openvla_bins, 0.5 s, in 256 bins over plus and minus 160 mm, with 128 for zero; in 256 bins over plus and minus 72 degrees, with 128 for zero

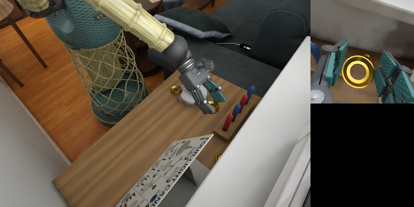R 201 0 637, 60 79 11, -71 59 -37, 55. Base. Camera 752, -9 -60 -80

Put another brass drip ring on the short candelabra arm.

136 52 158 128 132 133 106 128 128 128
